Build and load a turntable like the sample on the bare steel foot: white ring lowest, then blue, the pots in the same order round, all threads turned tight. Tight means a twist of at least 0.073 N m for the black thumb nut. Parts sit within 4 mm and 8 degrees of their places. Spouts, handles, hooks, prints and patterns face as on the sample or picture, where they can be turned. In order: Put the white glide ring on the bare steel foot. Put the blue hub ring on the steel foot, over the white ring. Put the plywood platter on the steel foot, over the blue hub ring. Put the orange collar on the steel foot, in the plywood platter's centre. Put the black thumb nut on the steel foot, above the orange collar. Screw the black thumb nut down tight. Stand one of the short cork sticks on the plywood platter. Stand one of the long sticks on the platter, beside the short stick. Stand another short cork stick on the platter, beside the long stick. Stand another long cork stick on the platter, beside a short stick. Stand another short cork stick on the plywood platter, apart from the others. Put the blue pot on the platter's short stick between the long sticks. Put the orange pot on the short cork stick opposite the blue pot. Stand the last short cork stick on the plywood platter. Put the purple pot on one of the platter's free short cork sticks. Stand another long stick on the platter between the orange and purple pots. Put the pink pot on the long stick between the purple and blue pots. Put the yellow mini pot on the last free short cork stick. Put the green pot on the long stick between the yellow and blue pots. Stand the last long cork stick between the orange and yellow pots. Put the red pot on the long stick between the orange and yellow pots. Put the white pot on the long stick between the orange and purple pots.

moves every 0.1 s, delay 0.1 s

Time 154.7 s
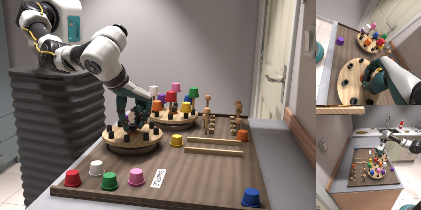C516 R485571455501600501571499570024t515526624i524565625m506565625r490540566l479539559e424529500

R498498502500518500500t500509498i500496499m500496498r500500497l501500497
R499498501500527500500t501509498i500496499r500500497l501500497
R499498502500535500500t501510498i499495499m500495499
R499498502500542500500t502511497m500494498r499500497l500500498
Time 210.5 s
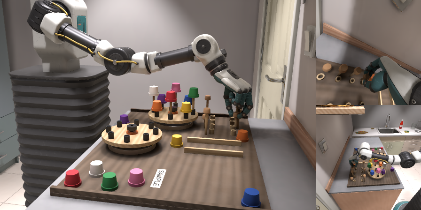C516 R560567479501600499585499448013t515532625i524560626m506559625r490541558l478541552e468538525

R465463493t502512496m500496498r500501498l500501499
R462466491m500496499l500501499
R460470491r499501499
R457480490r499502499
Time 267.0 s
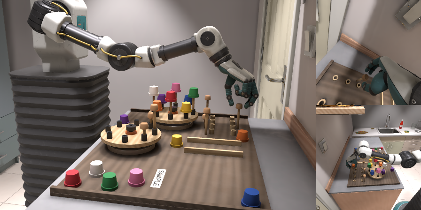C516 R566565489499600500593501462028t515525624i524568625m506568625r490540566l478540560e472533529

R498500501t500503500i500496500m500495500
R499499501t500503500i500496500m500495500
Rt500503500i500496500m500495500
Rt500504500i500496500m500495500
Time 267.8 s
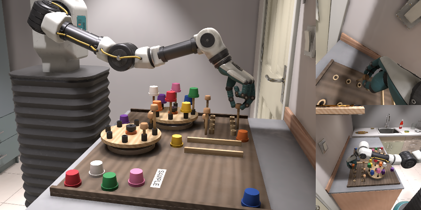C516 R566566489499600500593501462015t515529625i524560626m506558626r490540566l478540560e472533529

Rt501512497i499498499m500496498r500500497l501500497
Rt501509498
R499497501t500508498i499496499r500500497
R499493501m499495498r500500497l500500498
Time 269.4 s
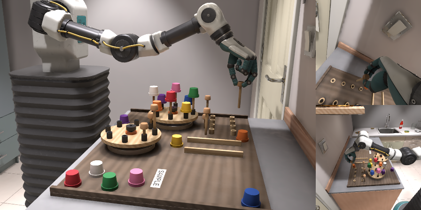C516 R566548489499600500593501462012t515532624i524561625m506558625r490543556l478542551e475525528

Rt500510497 B491500500
B478499500
Rm500494498 B469499500
B472500499
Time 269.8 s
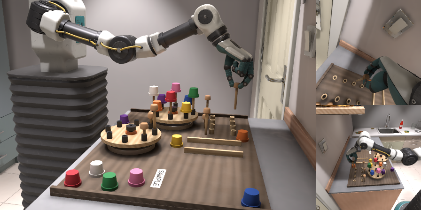C516 R559548490499600500593501463012t515532624i524560625m506558626r490543556l478542551e467526530

B484500499
hold
hold
hold
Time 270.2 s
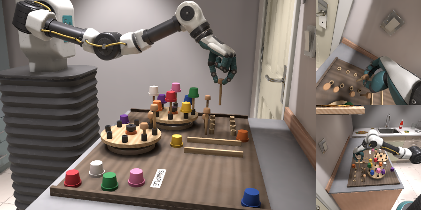C516 R554548491499600500593501462012t515532624i524560625m506558626r490543556l478542551e463524530

hold
hold
hold
hold
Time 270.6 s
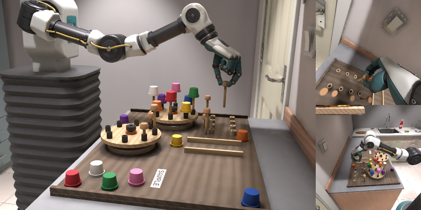C516 R554548491500600500593500462012t515532624i524560625m506558626r490543556l478542551e463525530

hold
hold
R494496499
R484492497
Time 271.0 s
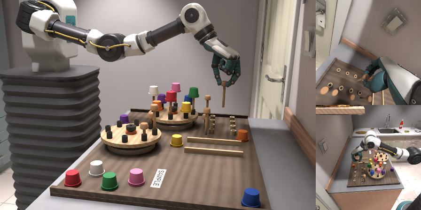C516 R553548490499600500593501462012t515532624i524560625m506558626r490543556l478542551e463526530

R472488493
R463484489
R456481486
R451480486
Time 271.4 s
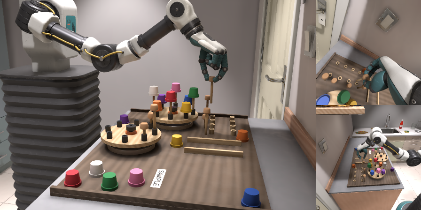C516 R539542485500600500593500462012t515532624i524560625m506558626r490543556l478542551e457536525

R450480485
R450482485
R450490485
R450499485
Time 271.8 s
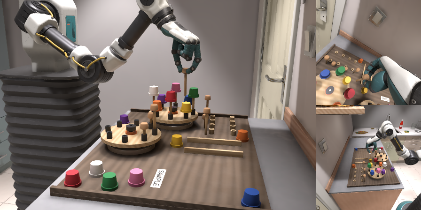C516 R517536479500600499593500462012t515532624i524560625m506558626r490543556l478542551e446544513

R451510484501500500500
R453518485
R456521487
R462520489
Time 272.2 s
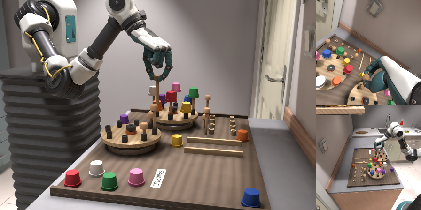C516 R497543472500600500593500462012t515532624i524560625m506558626r490543556l478542551e419551494

R473514493
R483508497
R492503500
hold
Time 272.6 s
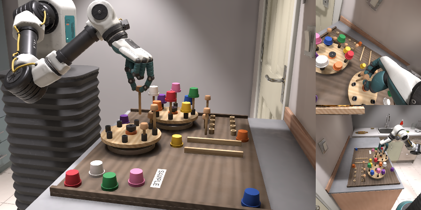C516 R488548470500600500593500462012t515532624i524560625m506558626r490543556l478542551e401547484

hold
hold
hold
hold
hold
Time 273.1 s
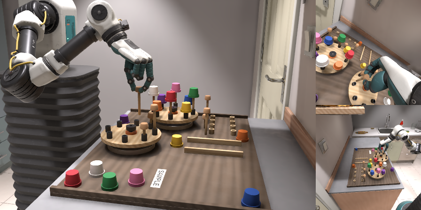C516 R488548469500600500593500462012t515532624i524560625m506558626r490543556l478542551e401547484

R498500502499500500500
R496502502499499501500
R496503502
R496502502499500500500
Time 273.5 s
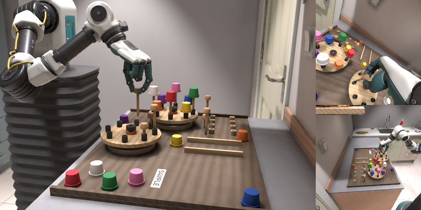C516 R487550470499600500593501463012t515532624i524560625m506558626r490543556l478542551e399547483

R497501502
R499501502
R500501502
R500501501
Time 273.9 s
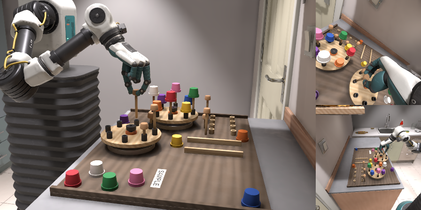C516 R486551470499600499593500463012t515532624i524560625m506558626r490543556l478542551e397547483

R500502501
R500503501
R500503502
R500502502
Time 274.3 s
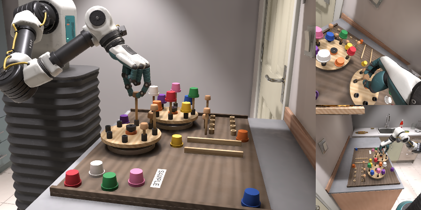C516 R486553470499600499593500463012t515532624i524560625m506558626r490543556l478542551e396547483

R500501502
R500500501
hold
hold
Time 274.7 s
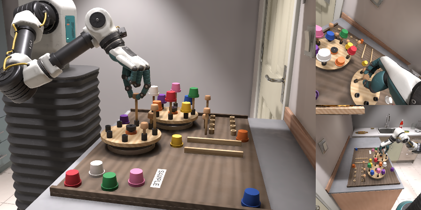C516 R486553470499600499593500463012t515532624i524560625m506558626r490543556l478542551e396547483

hold
hold
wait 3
R501499502
hold
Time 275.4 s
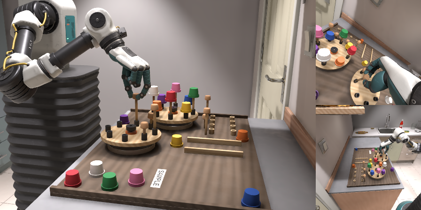C516 R486554470499600499593500463012t515532624i524560625m506558626r490543556l478542551e396548483

hold
hold
R500499502499500501500t501515496i499493498m500492496
R500500504498500501500t501516495
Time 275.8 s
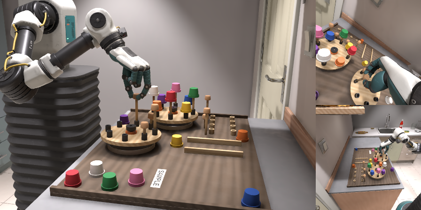C516 R487554470499600498593500463012t515532624i524560625m506558626r490543556l478542551e397549484

R501502506496500501500t501517495i499492498m499490496
R501503507494500501500m499491495
R501504508493500501500
R501505508493500501500
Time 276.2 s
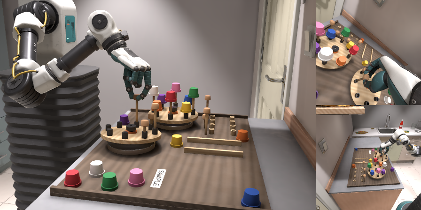C516 R487555472498600491593499463011t515532624i524559625m506557625r490543556l478542551e402555491

R500506505
R500508502
R500508499
R500508499500500501500
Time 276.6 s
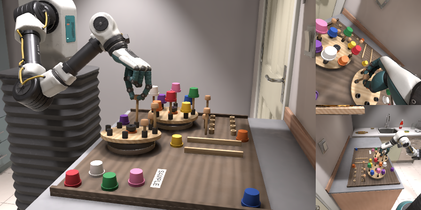C516 R487556473498599487593497463011t515532624i524559625m506557625r490543556l478542551e404558494

R500508499
hold
hold
R500510499t503523492i497489496m500489496
R499513499t503525490i497488495m500488495
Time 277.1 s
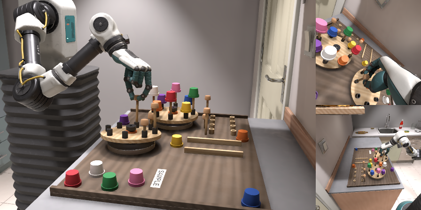C516 R487556473498599486593497463011t515532624i524559625m506557625r490543556l478542551e404558494

R499515498
R499517498
R500519498
R500520498
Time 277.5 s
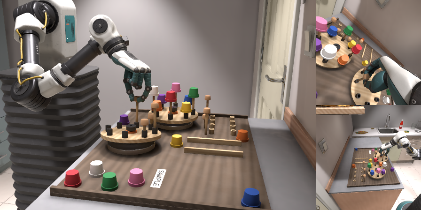C516 R487557473499599486593496463011t515532624i524560625m507557625r490543556l478542551e402559494

R500519498
R500518498
hold
hold
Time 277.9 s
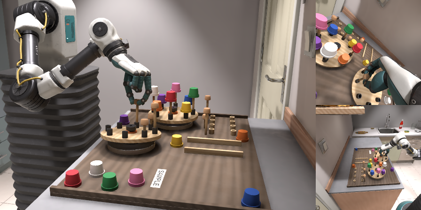C516 R487559472499599486593496463011t515532624i524560625m507557624r490543556l478542551e401559494

hold
hold
R500512500
R500507500
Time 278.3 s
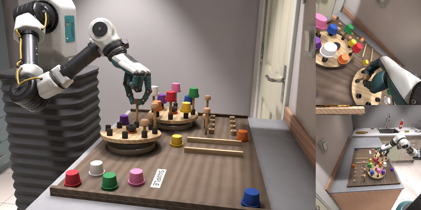C516 R487559472499599486593496463011t515532624i524560625m507557624r490543556l478542551e401559494

R500504501
R500501501
R500498499503500501500
R499496497506500500500t502519494i499491497m499491496
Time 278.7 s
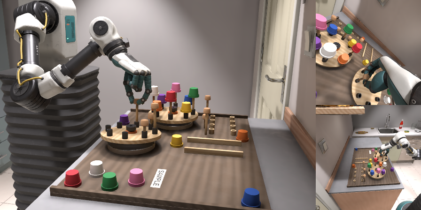C516 R487558472497599487593498463011t516532624i523560625m507557625r490543556l478542551e402558493

R499496496506500499500t500507498i500497499m499497498
R499495496506500499500t500499500i500501500m500501500
R499495498504500499500t499497500i499503500m500503500
R499496500502500499500t500495500i499505500m501505500
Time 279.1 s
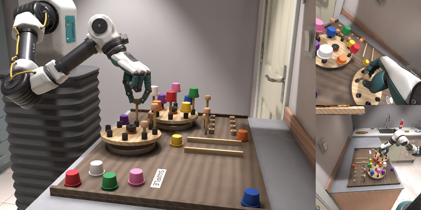C516 R487557470498600496593500463014t516531624i524561625m507558625r490543556l478542551e397551486

R500497502t499491500i500510500m500513500r500498504l500498504
Rt500494500i500508500r500499504l500499503
Ri500504500m499507500r500498507l501498506
Rl500500503
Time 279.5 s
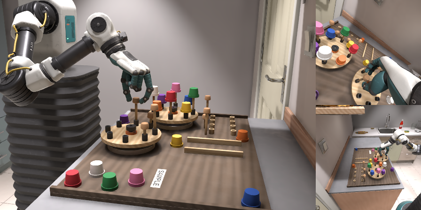C516 R487556470499600497593500463032t515523624i524570625m507570625r490541559l478541554e396550485

R500497501r500500504l500500503
R501493501t500501500r500500502l500500502
R503487503500499500500r500500502
R509480506500495500500
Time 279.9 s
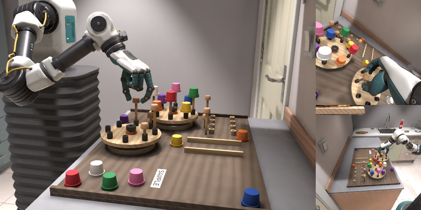C516 R487555470499600498593500463032t515523624i524570625m506571625r490541564l478540558e398550486

R517476508500492500500r500500502l501500501
R526479511500489500500
R532485513500486500500l500499501
R535490515500483500500l500499501
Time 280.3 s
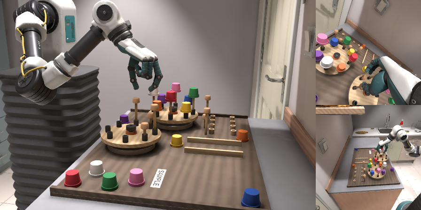C516 R496546474499600498597500476032t515524624i524570625m506571625r490541566l479540559e418552493

R536493515500483500500
R535496515501483499500
R535497516501483499500
R535499516500483499500
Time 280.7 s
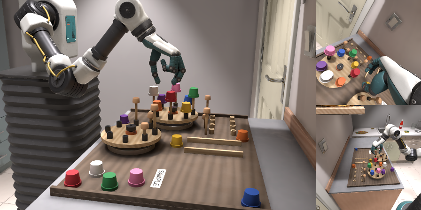C516 R512545480500600499600500502032t515524624i524570625m506571625r490541566l479539560e436548503

R536501516500483499500
R534506515500484500500
R532511514500485500500
R529520513500486499500
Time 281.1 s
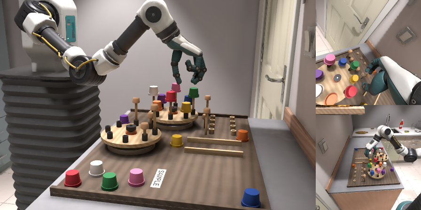C516 R527547486499600500596501527032t515524624i524570625m506571625r490541566l479539560e448539511

R526528511500488499500
R520533509500490499500
R515532508500492499500
R509525505500495499500
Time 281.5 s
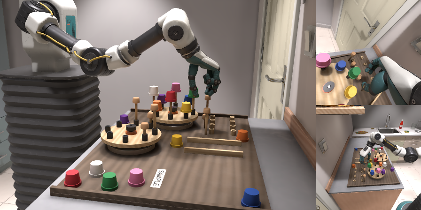C516 R538560490500600500590500544032t515524624i524570625m506571625r490541566l479539560e453535516

R505515504
R501505502
R499500502499500500500
hold
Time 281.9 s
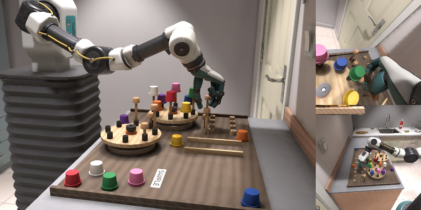C516 R541566491500600500588500547032t515524624i524570625m506571625r490541566l479539560e454535517

R499498501
hold
hold
hold
hold
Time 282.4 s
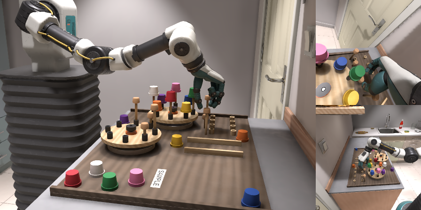C516 R541566491500600500588500547032t515524624i524570625m506571625r490541566l479539560e454535517

hold
R498498501
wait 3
R498504502501498500500
R498511502501496500500
R498513501
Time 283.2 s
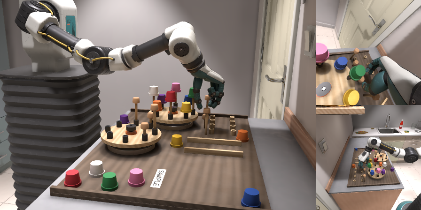C516 R540568491500600501587500549032t515524624i524570625m506571625r490541566l479539560e454535516

R498512501500499500500
R498510501
R499507501t500504500i500496500m500495500
R499504502
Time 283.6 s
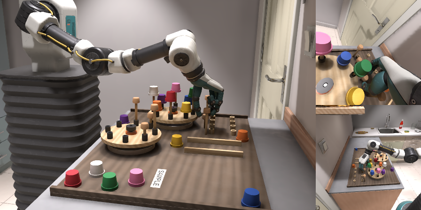C516 R540574491500600501586500550031t515524624i524570625m506570625r490541566l479539560e453536516

R499501502i500496500m500495500
Rt499503500i500496500m500495500
Rt499503500i500496500m500495500
Ri500496500m500495500
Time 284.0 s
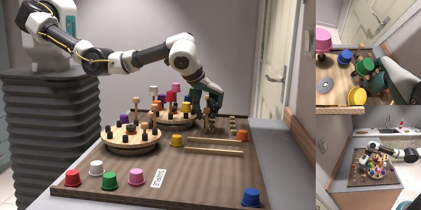C516 R540575491500600501587500550021t515528624i524564625m506564625r490541566l479539560e453536516

Rt500503500i500496500m500495500
Rt500503500i500496500m500495500
Rt500499500i500496500m500499500
Ri500495500m500501500
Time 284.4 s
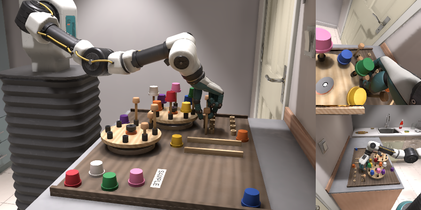C516 R540575491500600501587500550014t515530624i524560625m507559626r490541566l479539560e453536516

Rt500502500i500499500m500498499
Rt501508498i500499499m500496498r500500499l500500499
Rt501511498i499499499m500494498r500500497l501500497
Rt501509498i499498499m499496499
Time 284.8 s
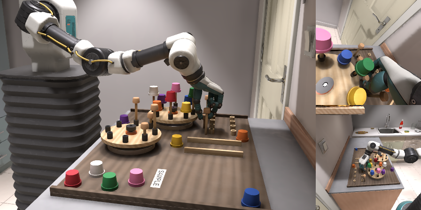C516 R540575491500600501587500550013t515530624i524559625m507558625r490541566l478539559e453536516

R498492500i499497499r500500497l501501497
R495483499500499500500i499496499m499495498r500500497l501500497
R491470496r500500497
R486462493500498500500t500508498r500500497l500500498
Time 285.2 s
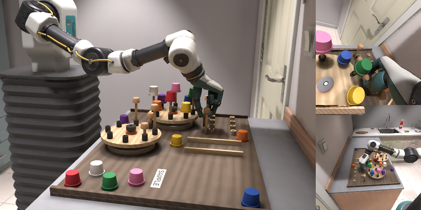C516 R539571490500600501586500551012t515531624i523559625m506558626r490540562l479539555e452536515

R480458488500497500500r500500497l500500498
R475459485500497500500t500510497i500495498l500500498
R468467480500496500500t500511497m500494497r500501497l500501498
R463478477501495500500
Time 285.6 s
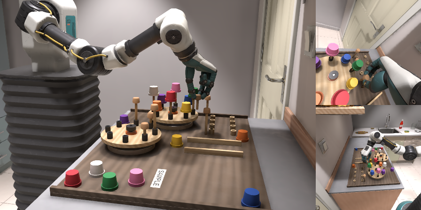C516 R530554484501600500584499554012t515531624i524558625m506558625r490540559l479539553e448534507

R458490473501495501500
R455496471500494501500r499501499l500501499
R453499470500494500500
R454500471500494500500
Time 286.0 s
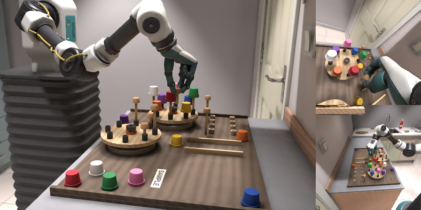C516 R512550471500600501579500561012t515531624i524558625m506558625r490542557l478541551e433537493

R454501471500494500500r500501499l500501500
R455503472500494500500
R455506471500494500500
R456509472500494501500
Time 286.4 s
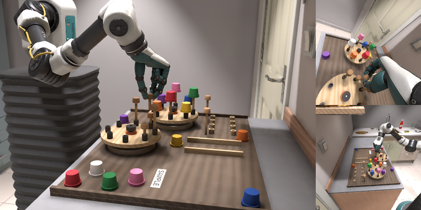C516 R492552458500600500573500568012t515531624i524558625m506558625r490542556l478542551e414534480

R459509474500495501500
R464508478500495500500
R474506484500496500500
R483503490
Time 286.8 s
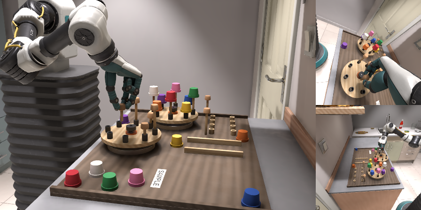C516 R475556447500600500567500574012t515531624i524558625m506558625r490542556l478542551e401530474

R492500497500499500500
hold
hold
hold
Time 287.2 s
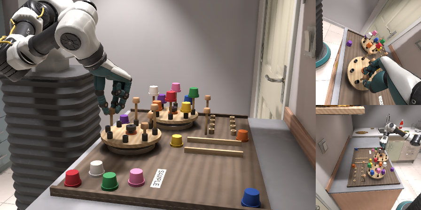C516 R472557445500600500566500575012t515531624i524558625m506558625r490542556l478542551e400529474

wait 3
R498501501
R496503500499500500500
R496503500
R497502501499500500500
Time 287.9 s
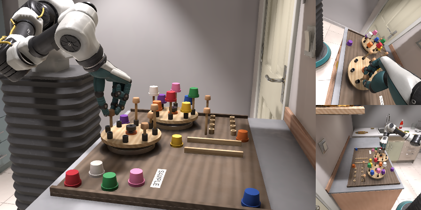C516 R471559445500600500566500575012t515531624i524558625m506558625r490542556l478542551e398529474

R497502501
R498501501
R499500501
R499501502
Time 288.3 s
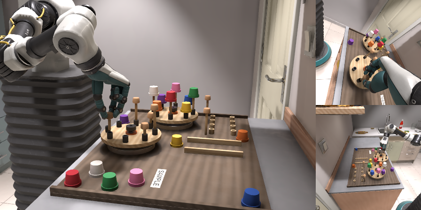C516 R471560444500600499566501575012t515531624i524558625m506558625r490542556l478542551e398529474

R499502502
R499502501
R499503501
R499502502
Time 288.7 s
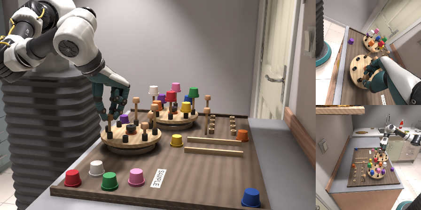C516 R471562444500600499566501575012t515531624i524558625m506558625r490542556l478542551e397530474

R499501502
R499500501
hold
R500499502
